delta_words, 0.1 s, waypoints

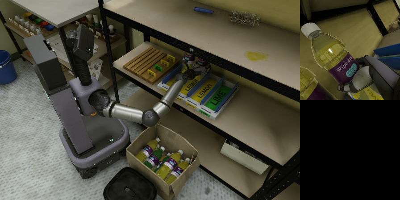R 318 800 1039, 28 4 96, 96 0 -28, 58, tips 10 7 105, 16 78 106, 2 77 105, -11 78 102. Base. Camera 1521, 0 74 67, 100 0 0

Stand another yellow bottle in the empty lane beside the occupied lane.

R left 2 up 6 away 1 tipaway 0 close 15t505527496i501488501m501493499r501492500 B500500499
